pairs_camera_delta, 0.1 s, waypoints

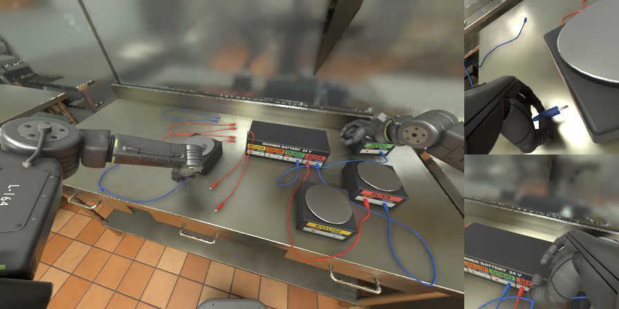R 355 -51 552, -51 44 74, 34 -69 64, 8, tips 15 24 90, 15 54 92, 6 36 62, -8 34 55, -18 33 50. L -176 91 674, 19 57 80, 95 11 -30, 1, tips 14 -29 90, 15 -48 92, 5 -37 54, -9 -35 49, -18 -34 44. Base. Head 0 45. Camera 566, 0 -71 -71

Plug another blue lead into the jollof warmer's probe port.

R: position x=-1 y=+0 z=+0 rotation rx=-0.2 ry=+0.4 rz=+0.2 grip=+1 thumb thumb_x=+0 thumb_y=+0 thumb_z=+0 index index_x=-1 index_y=+0 index_z=+0 middle middle_x=+0 middle_y=+0 middle_z=+0 ring ring_x=+0 ring_y=+0 ring_z=+0 little little_x=+0 little_y=+0 little_z=-1 | L: position x=+2 y=-3 z=+3 rotation rx=+0.7 ry=+0.1 rz=-0.1 grip=-1 thumb thumb_x=+1 thumb_y=-4 thumb_z=-2 index index_x=+1 index_y=+4 index_z=-2 middle middle_x=+0 middle_y=+0 middle_z=+0 ring ring_x=+0 ring_y=+0 ring_z=+0 little little_x=+1 little_y=+1 little_z=+1 | base forward=+0 left=+0 turn_left=+0.0 | head pan=-1.0 tilt=+0.3
